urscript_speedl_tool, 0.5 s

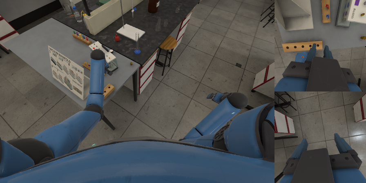R 506 661 294, 28 88 38, 82 0 -58, 94. L -261 675 529, -18 96 22, 77 0 64, 29. Base. Camera 885, 0 88 48, 100 0 0

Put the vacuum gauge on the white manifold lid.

speedl(in_tool([0.000, 0.000, 0.000, 0.00, 0.00, 0.00]), a=5) # right
rq_move(0) # right
speedl(in_tool([0.000, 0.000, 0.000, 0.00, 0.00, 0.00]), a=5) # left
rq_move(177) # left
set_base([0.020, -0.063, 0.104])
